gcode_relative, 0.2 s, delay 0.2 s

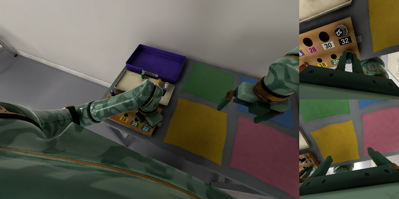R 412 -181 182, 0 0 -100, -1 -100 0, 110. L 306 112 58, -1 0 -100, -50 -87 0, 18. Base. Camera 122 27 578, 48 20 -86, 39 -92 0

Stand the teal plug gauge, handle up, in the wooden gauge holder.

T2 G91 G1 X-0.4 Y0.5 Z-0.8 A0.0 B0.0 C0.0 S14.6
